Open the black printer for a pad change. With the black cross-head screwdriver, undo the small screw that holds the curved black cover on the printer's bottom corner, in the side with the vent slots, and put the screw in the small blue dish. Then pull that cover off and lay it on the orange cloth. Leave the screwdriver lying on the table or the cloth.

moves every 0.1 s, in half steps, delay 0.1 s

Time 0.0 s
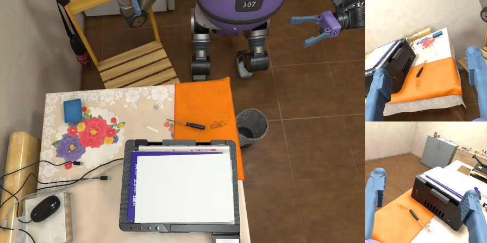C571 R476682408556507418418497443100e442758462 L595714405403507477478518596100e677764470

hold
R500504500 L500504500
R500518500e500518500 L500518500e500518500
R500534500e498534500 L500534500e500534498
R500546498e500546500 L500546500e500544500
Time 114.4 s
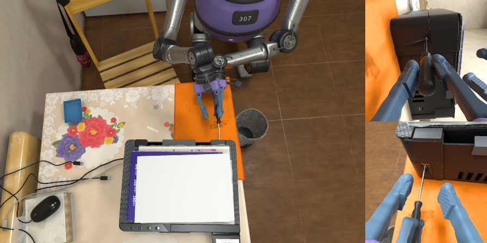C571 R524746338522560423406534500036e477770424 L531766349499500400518402500016e604772436

R515552459 L500500496500498500500
R519552460500500500493e506504501
R516548464e508502499
R512542465e512504499
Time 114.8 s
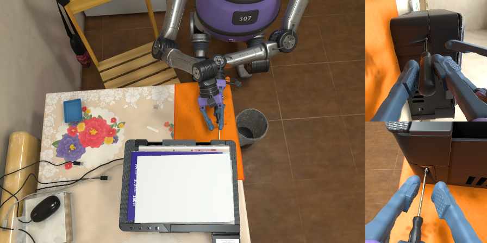C571 R528757330522561423406534500018e476770424 L531766349500500400518402500016e604772436

R513536471
R511530475
R508524481
R506518485e498494496
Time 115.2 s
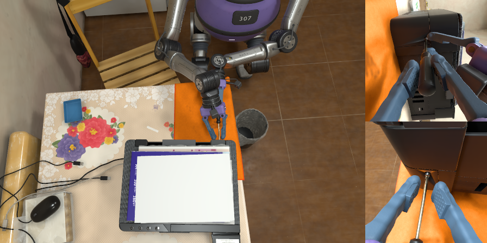C571 R530764324522561423406534500018e479770424 L531766349500500400518402500016e604772436

R503510490e494494497
R500502496e496496498
hold
hold
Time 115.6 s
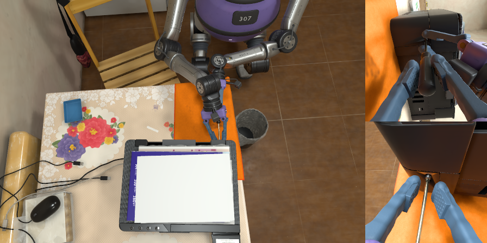C571 R531766322522560423406534500018e479770423 L531766349500500400518402500016e604772436

R500502496500500500496
R503506490 L502500498
R503506490
R503506492 L502500500
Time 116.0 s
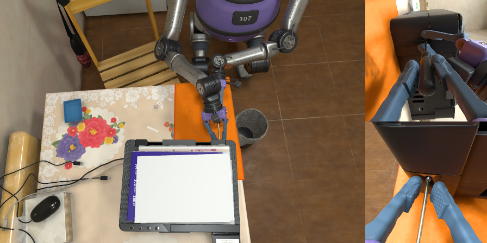C571 R531767321522560423406534500014e479769423 L531766349500500400518402500016e604772436

R501504494
R500504496 L500502502
hold
L500500502
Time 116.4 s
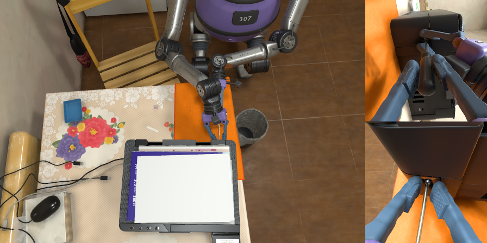C571 R531767320522560423406534500014e480769422 L531766349500500400518402500016e604772436

hold
hold
hold
hold
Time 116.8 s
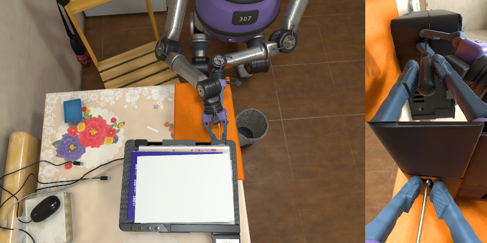C571 R531768320522560423406534500014e480769422 L531766349500500400518402500016e604772436

R500500498 L500500502
hold
L502500502
hold
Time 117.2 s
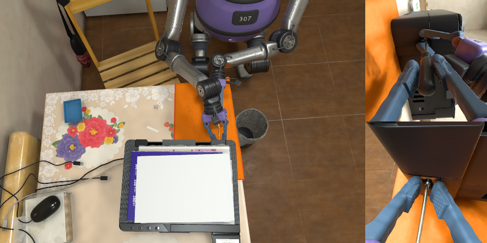C571 R531768320522560423406534500014e480769422 L531766349500500400518402500016e604773436

L500500502
hold
hold
L500500500
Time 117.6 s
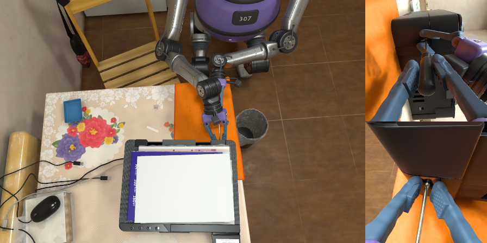C571 R531768320522560423406534500014e480769422 L531766350500500400518402500016e604773436

hold
hold
hold
hold
R502500500500500500493
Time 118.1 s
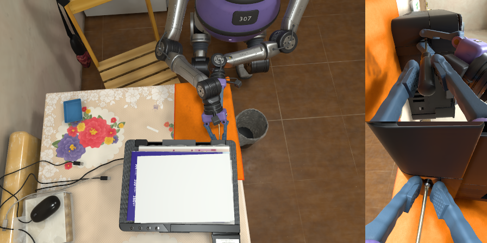C571 R531768320522560423406534500014e480769422 L531766350500500400518402500016e604773436

hold
hold
hold
hold
R500500500500500500497
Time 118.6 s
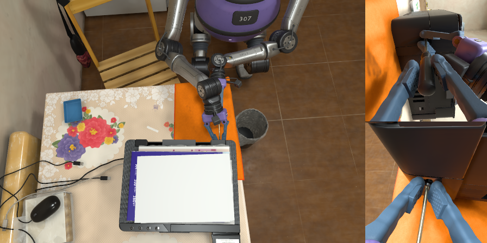C571 R532767320522560423406534500008e480769422 L531766350500500400518402500016e604773436

R500500500500500500504
hold
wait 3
L500500502
L500500504
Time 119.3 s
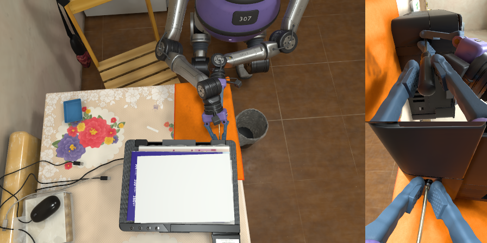C571 R532767320522560423406534500008e480769422 L531766350500500400518402500016e604773436

L501500508
L501500512
L500500518
R500500502 L499500528
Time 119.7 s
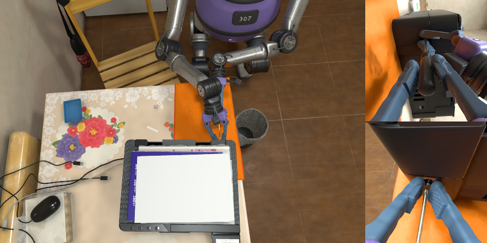C571 R532767320522560423406534500008e480769422 L531766351500500400518402500016e605774437

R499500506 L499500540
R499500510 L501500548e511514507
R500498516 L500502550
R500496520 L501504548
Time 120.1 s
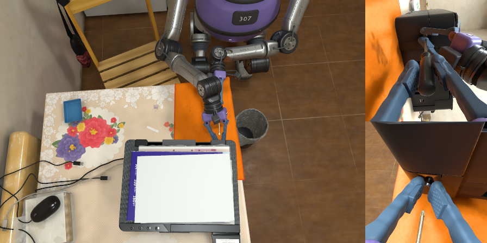C571 R532767321522560423406534500008e479770423 L531766361500500400518402500016e608778439

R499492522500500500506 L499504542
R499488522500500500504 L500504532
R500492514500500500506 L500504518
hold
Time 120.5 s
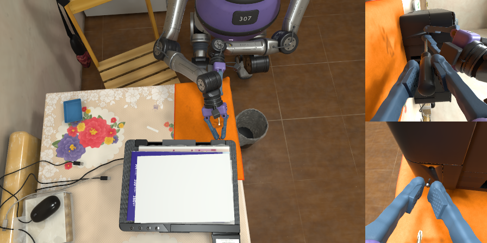C571 R531766326522560423406534500007e478771424 L531767369500500400518402500016e608780441

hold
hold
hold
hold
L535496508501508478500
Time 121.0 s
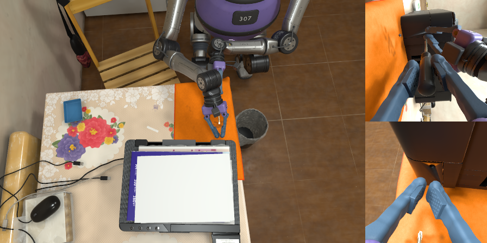C571 R531766326522560423406534500003e477771425 L531767370500500400518402500016e608781441

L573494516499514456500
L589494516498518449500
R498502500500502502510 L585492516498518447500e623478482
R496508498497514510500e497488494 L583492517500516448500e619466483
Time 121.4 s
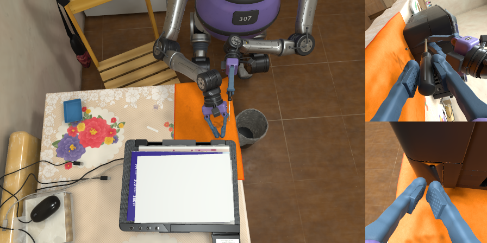C571 R531766326521560423406534501003e477771425 L548766373488501401482402501016e633779437

R496514496494526519500e496474485 L579492517500516448500e612458489
R497516494493532523500e495456477 L573492514498516447500
R494518495493532523500e490428467 L567488514498516447500
R493518495493532523500e494412463 L561488513500518448500
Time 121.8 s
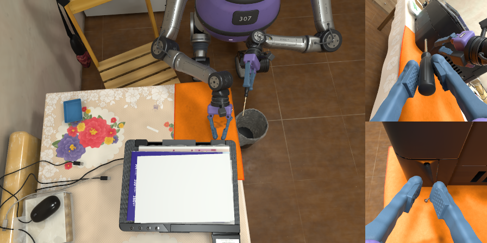C571 R531769325498558419404521517013e477766422 L562764376478506403450413506016e651772436

R491518495493532523500e514418465 L557488511500518448500
R493518495496530522500e533438472 L555488510500518448500
R494520495496526520500e541454478 L555486510500516450500
R496522496496520516500e540470484 L555488510500516450500
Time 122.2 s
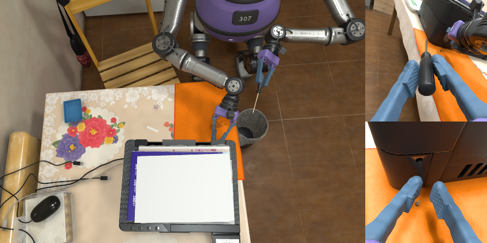C571 R529773324469551420408506539013e479749414 L575761379470516406422440515016e669758437

R499524494497514512500e535484490 L553488510500516448500
R499530492e521488494 L553488512500518448500
R499532492e515490494 L555488512502518450500
R501518494500500500500 L555486510502516450500
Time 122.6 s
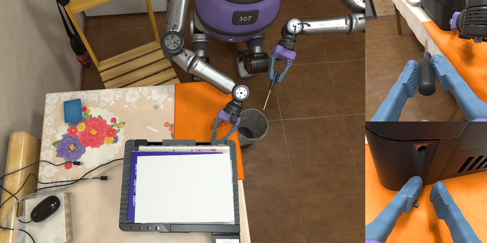C571 R528779322459547422412500547013e486744412 L587759382466528410407474527016e683741442

L551488510499516452500
L530494505499510470500
L510498501
hold
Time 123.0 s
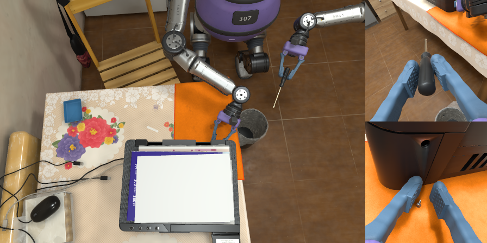C571 R529780322459547422412500547013e487744412 L595757383467537413406500535016e691729449

hold
R502508500
R504514500e508494497
R502514500e509488495
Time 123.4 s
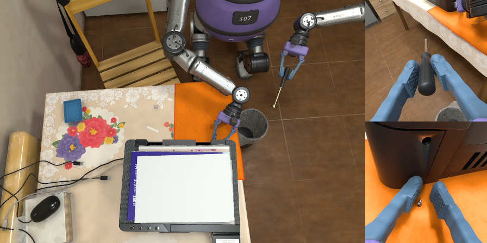C571 R529782322459547422412500547013e487744412 L595757383468538413406500535016e691729449

R500508500e504492496
R502508500e502492498
R502504500e502492498
Re502494498
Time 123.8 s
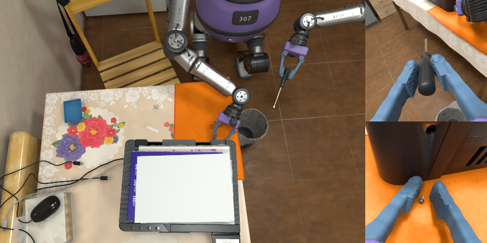C571 R529783322459547422412500547013e488742411 L595757383468538413406500535016e691729449

hold
hold
R500500500500500500493
hold
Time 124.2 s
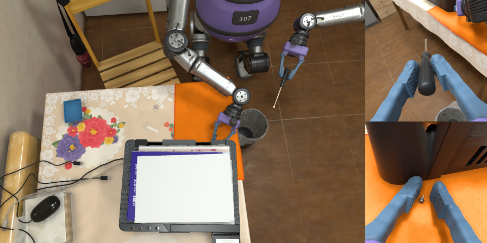C571 R529783322459547422412500547013e488741411 L595757383468537413406500535016e691729449

hold
hold
hold
R500500504
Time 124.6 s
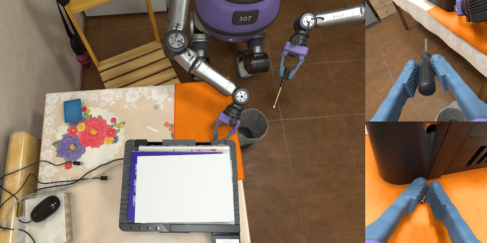C571 R529783322459547422412500547003e488741411 L595757383468537413406500535016e691729449

R499500508502500500500e498488498
R500500514506500497500e494480497
R500500518511500495500e492482497
R499502522519500490500e484486500
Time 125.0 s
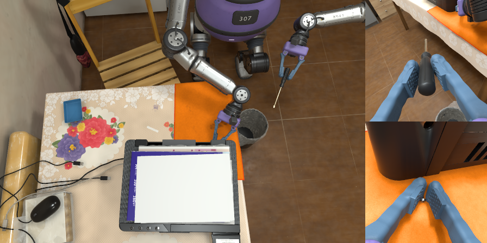C571 R529783324459550423412500547002e488739411 L595757383468537413406500535016e691729449

R499504524526500485500
R501502526530500483500
R501502528532500484500
R501502528534500482500
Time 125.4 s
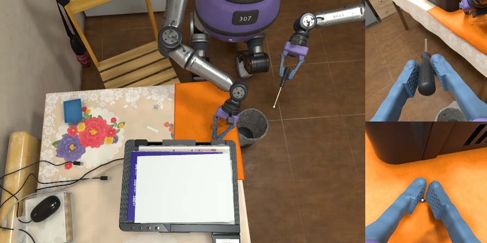C571 R529784330467570437412500547001e483736411 L595757383468537413406500535016e691729449

R501504530534500482500
R501504530532500484500
R501504528532500484500
R499502528534502484500
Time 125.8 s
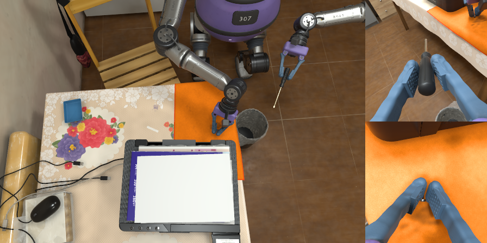C571 R529785337477587457412500547002e480735412 L595757383468537413406500535016e691729449

R501504530534502484500
R503504528532500484500
R501502528530500483500
R501502526528500483500
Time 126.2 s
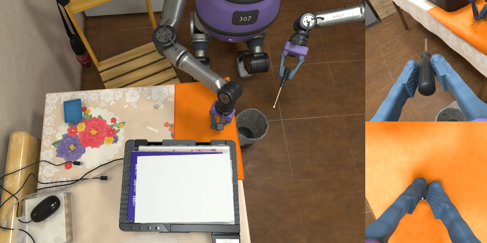C571 R530785343489597480412500547002e480736412 L595757383468537413406500535016e691729449

R501502526528500485500
R499502522526500487500
R500502520521500490500
R501502512513500493500
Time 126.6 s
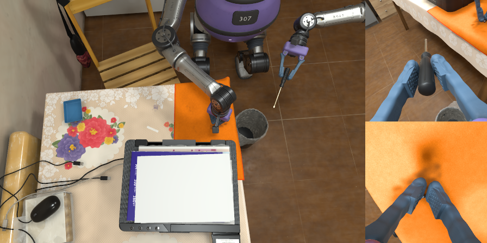C571 R530786348498600497412500547003e480737412 L595757383468537413406500535016e691729449

hold
hold
hold
R500500500500500500519
R500498500
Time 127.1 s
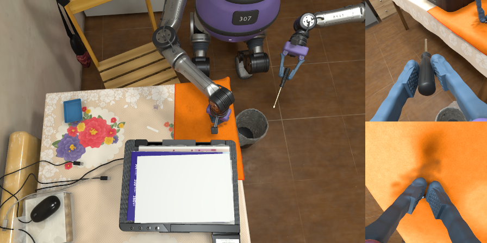C571 R530786349500600500412500547003e481737412 L595757383468537413406500535016e691729449

R500494500500494502500
R502490502500486502500
R504490504500476500500
R504492504500466500500
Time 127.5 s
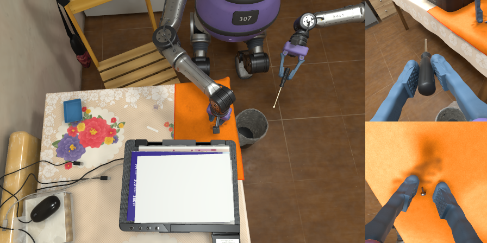C571 R530784349500600500408500540022e481736412 L595757383468537413406500535016e691729449

R504496504500458500500
R506498505500450500500
R505498507500448500500
R505498507500452500500
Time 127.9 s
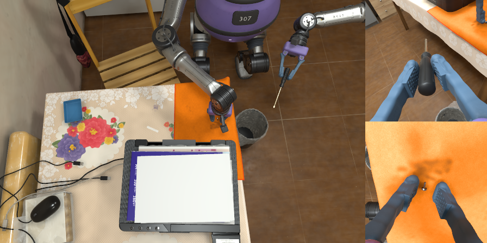C571 R531784350500600500400500507022e480735412 L595757383468537413406500535016e691729449

R502500504500470500500
hold
R500500500
hold
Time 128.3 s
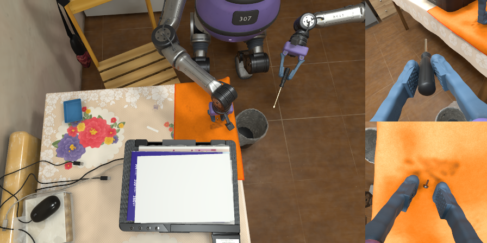C571 R532784351500600500401500489022e480735412 L595757383468537413406500535016e691729449

R502500500500500500496
R500506500500504500500
R500512500500508500492
R498514500
R500510500
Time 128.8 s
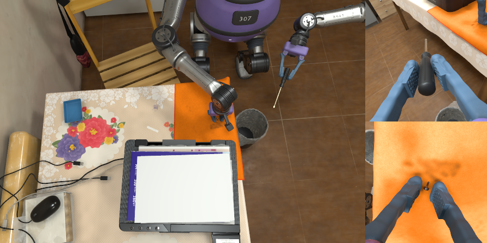C571 R532785351500600500400500492014e480736412 L595757383468537413406500535016e691729449

R500506500
R500504500
R500504500500500500493
hold
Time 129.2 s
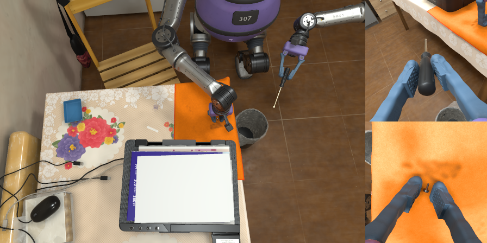C571 R532786351500600500400500492009e480736412 L595757383468537413406500535016e691729449

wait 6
R500500500
R500496500
R500492500
R500488500
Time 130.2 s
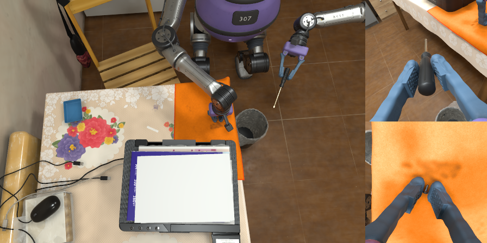C571 R532786351500600500400500492008e480736412 L595757383468538413406500535016e691729449

R500488500
R500488500
hold
hold
